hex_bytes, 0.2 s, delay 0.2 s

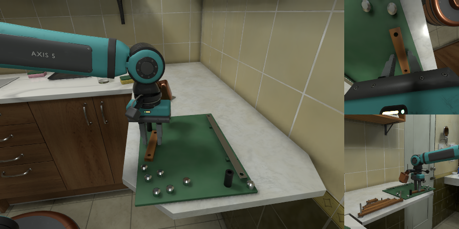R -68 329 438, 0 100 0, -100 0 8, 33. Camera 1270, -1 49 87, 100 3 0

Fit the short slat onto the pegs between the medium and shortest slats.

7F1809804800800800B43
